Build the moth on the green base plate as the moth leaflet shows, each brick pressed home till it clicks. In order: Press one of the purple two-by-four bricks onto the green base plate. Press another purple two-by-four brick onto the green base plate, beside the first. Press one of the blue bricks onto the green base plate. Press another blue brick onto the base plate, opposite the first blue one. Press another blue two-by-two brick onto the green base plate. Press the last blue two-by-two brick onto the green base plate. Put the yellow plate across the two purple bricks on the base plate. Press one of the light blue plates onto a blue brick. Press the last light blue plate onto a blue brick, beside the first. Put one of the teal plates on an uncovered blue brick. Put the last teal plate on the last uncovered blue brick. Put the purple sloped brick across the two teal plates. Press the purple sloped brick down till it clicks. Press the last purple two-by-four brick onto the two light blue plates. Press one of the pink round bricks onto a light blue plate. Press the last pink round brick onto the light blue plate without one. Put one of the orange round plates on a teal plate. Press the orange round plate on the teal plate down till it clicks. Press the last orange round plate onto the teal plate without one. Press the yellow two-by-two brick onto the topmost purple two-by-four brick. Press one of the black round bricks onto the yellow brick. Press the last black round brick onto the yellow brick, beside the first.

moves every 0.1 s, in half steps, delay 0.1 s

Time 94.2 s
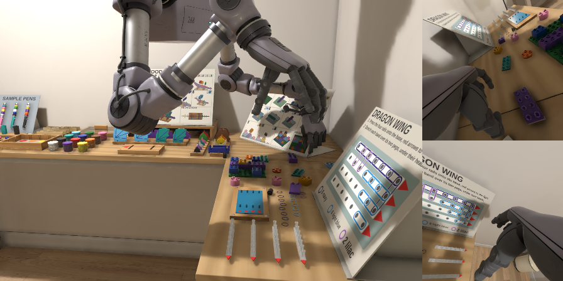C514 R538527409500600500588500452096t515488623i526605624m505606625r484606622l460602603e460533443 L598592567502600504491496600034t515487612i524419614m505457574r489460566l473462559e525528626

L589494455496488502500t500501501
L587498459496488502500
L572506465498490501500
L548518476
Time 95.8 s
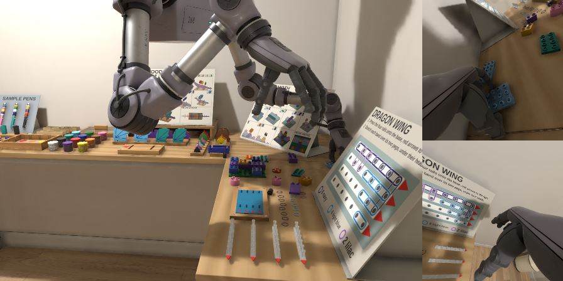C514 R538527409500600500588500452096t515488623i526605624m505606625r484606622l460602603e460533443 L621603556500600500481500598036t515489613i524419614m505457574r489460566l473462559e544534599

L498504501t500497498i500502498
L500506500t500494496i499505496
L500508500
L500506500t500496497i499504497
Lt500497499i499504499
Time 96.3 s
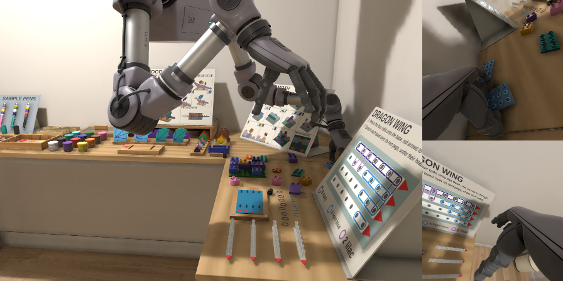C514 R538527409500600500588500452096t515488623i526605624m505606625r484606622l460602603e460533443 L621605556500600500481500598028t515483609i524423610m505457574r489460566l473462559e544534599

Lt501493499i500502500
Lt501486497i499509498m500500498r500500497l500500498
Lt502480495i499515495m500500497
Lt502480494i499517493m500500497r500500497l500500497
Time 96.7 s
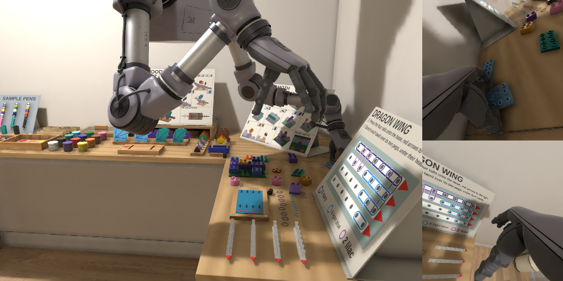C514 R538527409500600500588500452096t515488623i526605624m505606625r484606622l460602603e460533443 L621605556500600500481500598025t515480609i524424610m505457572r489460564l473462558e544534599

L499502498i499518493m500500497r500500497
L499500498m500500497r500500497l500500498
L499490498m500500497l500500498
L499478498m500500497r500500497l500500498
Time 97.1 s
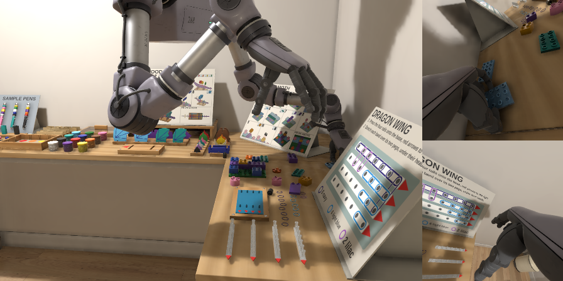C514 R538527409500600500588500452096t515488623i526605624m505606625r484606622l460602603e460533443 L621604556500600500481500598024t514480609i524424610m505457568r489460561l473462556e544534599

L501466502
L501464502t503481493m500500497r500499497l500499498
L500474500
hold
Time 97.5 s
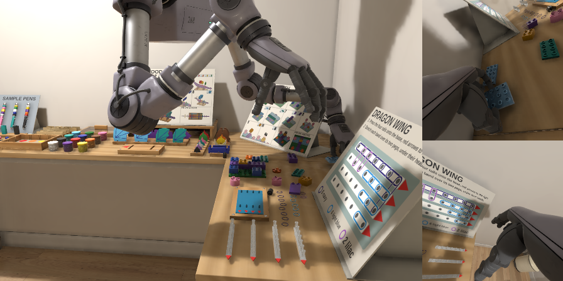C514 R538527409500600500588500452096t515488623i526605624m505606625r484606622l460602603e460533443 L621597556500600500481500598024t514479609i524424610m505457565r488459558l473462553e543534602

Lm500499498r500499499l500499498
hold
B499499500
Lm500499499r500499499l500499499 B494494500
B484484500
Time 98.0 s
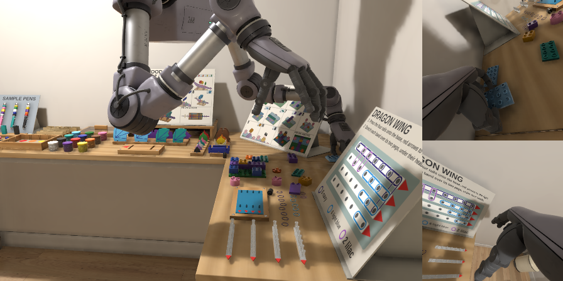C514 R538527409500600500588500452096t515488623i526605624m505606625r484606622l460602603e459533443 L621597556500600500481500598025t514479609i524424610m505455563r488458556l472461551e542534602

B472473500
B463465500
B457459499
B457458499
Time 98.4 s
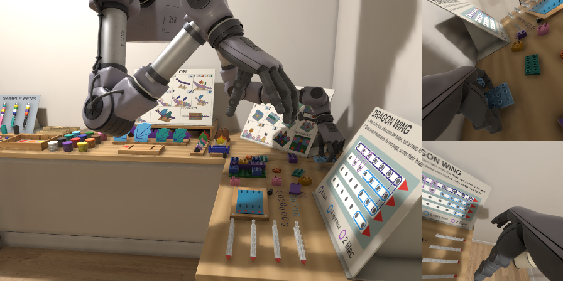C514 R519527404500600500588500452096t515488623i526605624m505606625r484606622l460602603e441533438 L602597551500600500482500598025t514479609i524424610m505455563r488458556l472460551e524534597

B461462500
B467468500
B476477500
B488488500
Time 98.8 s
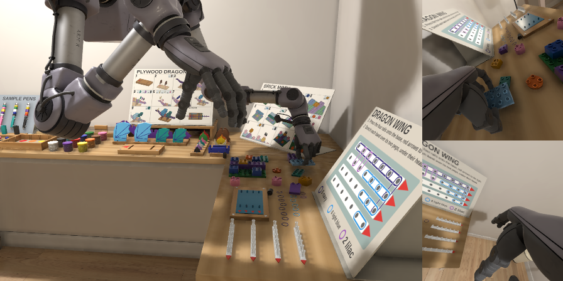C514 R499528398500600500588500452096t515488623i526605624m505606625r484606622l460602603e422533432 L582598545500600500482500598025t514479609i524424610m505455563r488458556l472460551e505534592

hold
hold
hold
hold
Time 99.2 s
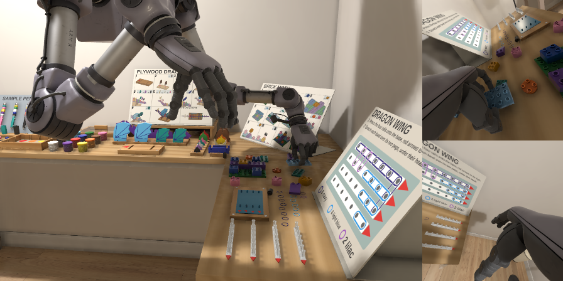C514 R499527398500600500588500452096t515488623i526605624m505606625r484606622l460602603e421533432 L582597545500600500482500598025t514479609i524424610m505455563r488458556l472460551e504534591

hold
hold
L493486503500498500500
L485474505500492500500
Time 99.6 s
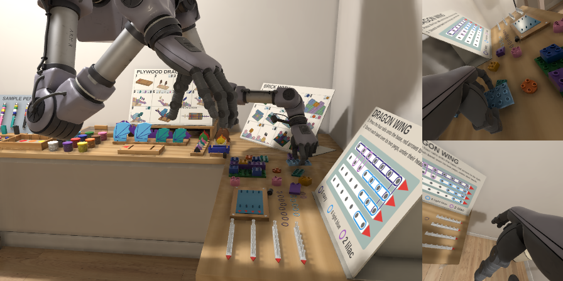C514 R499527398500600500588500452096t515488623i526605624m505606625r484606622l460602603e421533432 L582597545500600500481500598025t514479609i524424610m505455563r488458556l472460551e504534591

L475476509501482502500
L472486511501470502500
L467492510500464500500t504481494i498519492
L466494511500462500500
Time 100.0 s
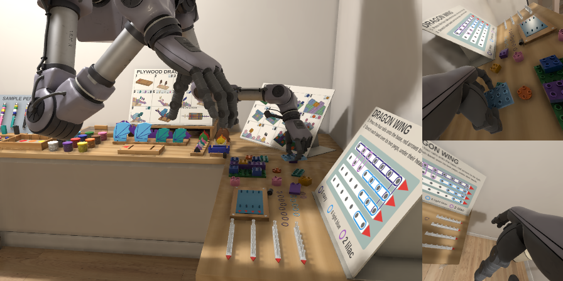C514 R499527398500600500588500452096t515488623i526605624m505606625r484606622l460602603e420533432 L576592547500600501463499593025t514479609i524424610m505455563r488458556l472460551e495534598

L464496512500460500500
L464496512501460502500
L464498512501462502500
L464498512500460500500
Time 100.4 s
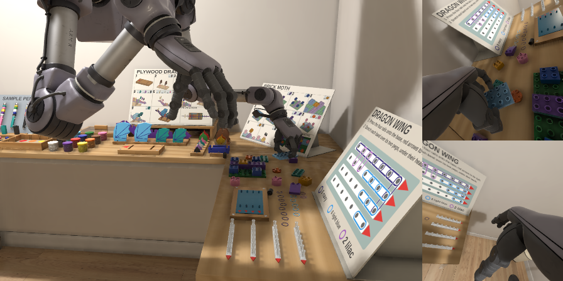C514 R499527398500600500588500452096t515488623i526605624m505606625r484606622l460602603e420533432 L568591550498600501439498579025t515480609i524424610m505455563r488458556l472460551e482535601

L464498512500460500500
L464498512501460502500
L464498512501460502500
L464498512503460501500
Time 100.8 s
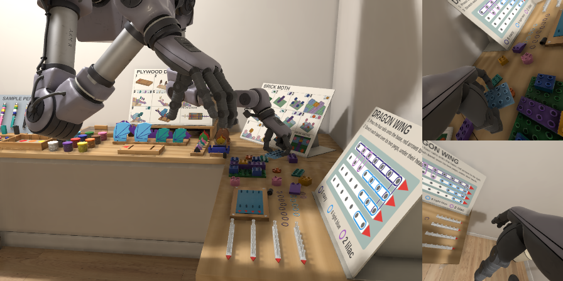C514 R499527398500600500588500452096t515488623i526605624m505606625r484606622l460602603e420533432 L561591552498600500419498558025t515480609i524424610m505455563r488458556l472460551e469536600

L464500512503462501500
L464498512503460501500
L465500514503460501500
L466500511503462501500
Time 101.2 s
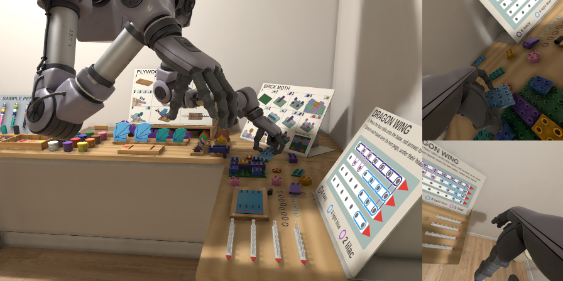C514 R499527398500600500588500452096t515488623i526605624m505606625r484606622l460602603e421533432 L553591555497600501406497533025t515479609i524424610m505455563r488458556l472460551e458536595

L466502511503462501500
L464504512503460501500
L466506511503462501500
L470508511503466501500
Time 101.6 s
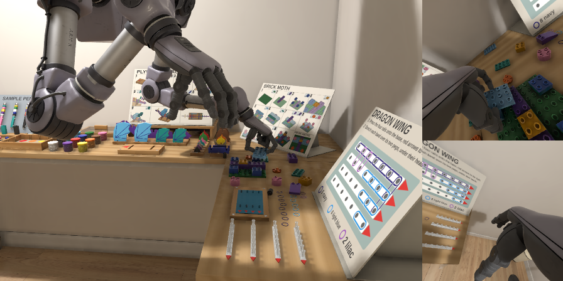C514 R499527398500600500588500452096t515488623i526605624m505606625r484606622l460602603e421533432 L546591557496600501400496506025t515479609i524424610m505455563r488458556l472460551e448535587

L479516507502476499500
L489524505502488499500
L496518502
L500508500500498500500
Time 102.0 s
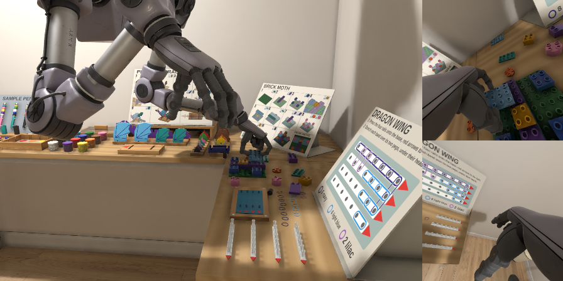C514 R499527398500600500588500452096t515488623i526605624m505606625r484606622l460602603e421533432 L543595559496600501400496494025t515479609i524424610m505455563r488458556l472460551e445535584

hold
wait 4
L501500502
hold
hold
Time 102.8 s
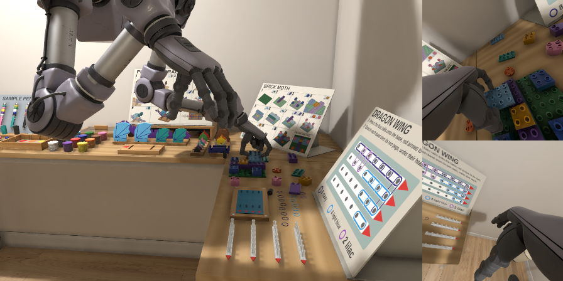C514 R499527398500600500588500452096t515488623i526605624m505606625r484606622l460602603e421533432 L543595559496600501400496494025t515479609i524424610m505455563r488458556l472460551e445535584

hold
L500500500496500500500
L500500500490502498500
L499500503486502493500
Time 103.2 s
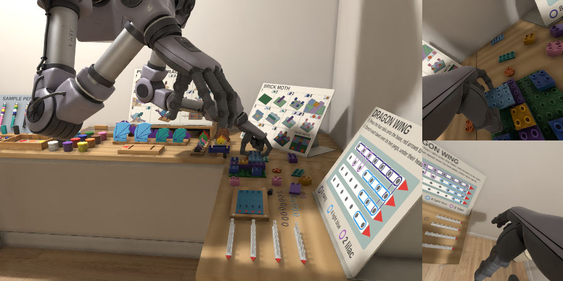C514 R499527398500600500588500452096t515488623i526605624m505606625r484606622l460602603e421533432 L543595559496600498400496495025t515479609i524424610m505455563r488458556l472460551e445534586

L498500501483502492500
L498500501484502494500
L500498500488502497500
L500498500492502497500
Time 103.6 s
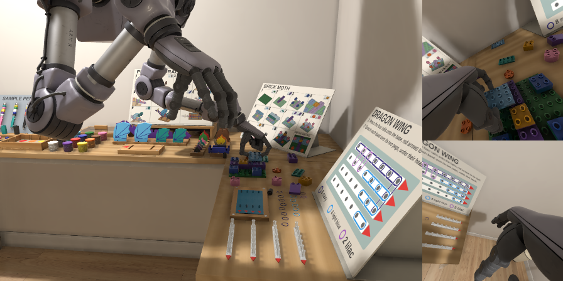C514 R499527398500600500588500452096t515488623i526605624m505606625r484606622l460602603e421533432 L543595558500599488400500496025t515479609i524424610m505455563r488458556l472460551e444532592

hold
hold
hold
L499504503
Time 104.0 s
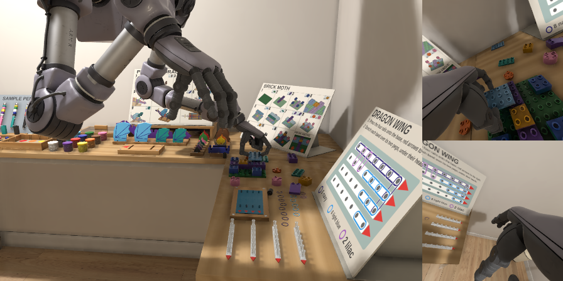C514 R499527398500600500588500452096t515488623i526605624m505606625r484606622l460602603e421533432 L543595558501599486400501497025t515479609i524424610m505455563r488458556l472460551e443532593

L497508503498498501500
L496510502
L497508499497500499500
hold
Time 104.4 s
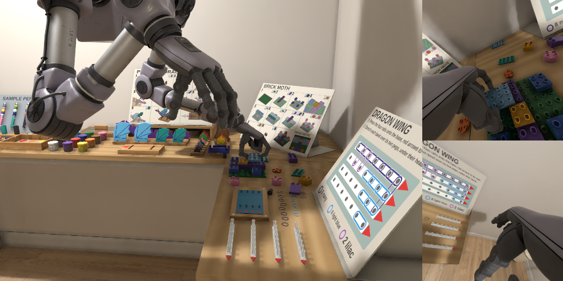C514 R499527398500600500588500452096t515488623i526605624m505606625r484606622l460602603e421533432 L543596558501599485400501496025t515479609i524424610m505455563r488458556l472460551e443532593

L498504501
L498504501
L500506500
hold
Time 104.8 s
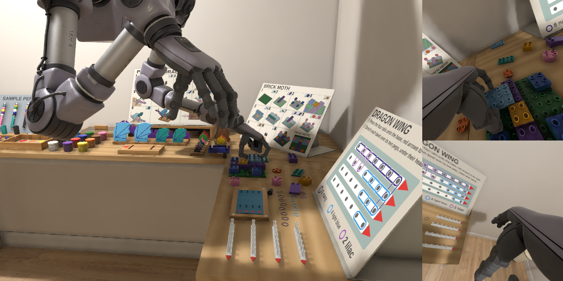C514 R499527398500600500588500452096t515488623i526605624m505606625r484606622l460602603e421533432 L543597558502599484400501496025t515480609i524424610m505455563r488458556l472460551e443532594

hold
L498508501501500502500t504478492i499521490
L498512501500500504500t504476491i498523489
L498516501t504475491
L496520502500500504500
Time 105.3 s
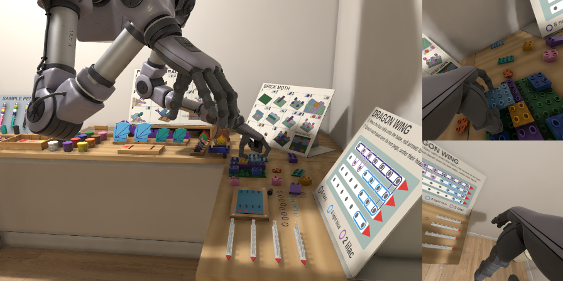C514 R499527398500600500588500452096t515488623i526605624m505606625r484606622l460602603e420533432 L543597558500599484400500497026t515481609i523425609m505455563r488458556l472460551e444532594

L496522500
L494524501501500506500
L494526501t503473490i498521491
L494528501501500506500
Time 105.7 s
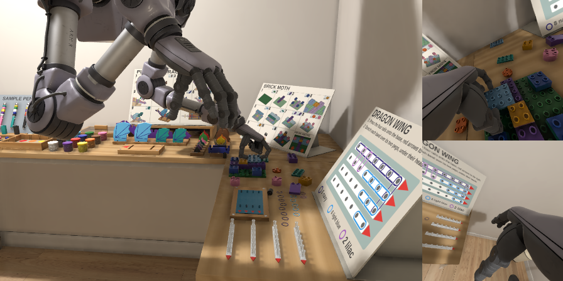C514 R499528398500600500588500452096t515488623i526605624m505606625r484606622l460602603e420533432 L543598558499599484400498497026t515481608i523425608m505455563r488458556l472460551e444532594

L492528501
hold
hold
hold
L496512500t501486498i499511498
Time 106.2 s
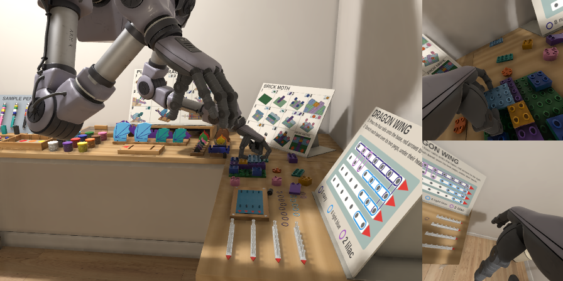C514 R499528398500600500588500452096t515488623i526605624m505606625r484606622l460602603e420533432 L543599558498599484400498497027t515482607i524425607m505455563r488458556l472460551e445532594

L498502501t500500501i500501500
L498500501502500499500t500501500i500500501
L497500499502500495500t500502499i500499500
L497500499500500491500i500499501
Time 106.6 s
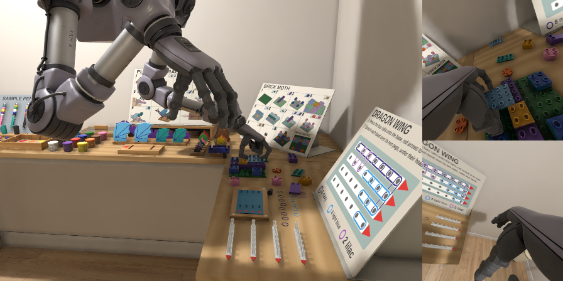C514 R499527398500600500588500452096t515488623i526605624m505606625r484606622l460602603e421533432 L543598558498599484400498496027t515482608i524425608m505455563r488458556l472460551e445533594

L497500499500500491500t500502500i500498502
L498500501499500494500t500506504i500495507m500500501
Lt500507508i500493510m500501505r500502505l500501504
Li500494509m500501506r500501505
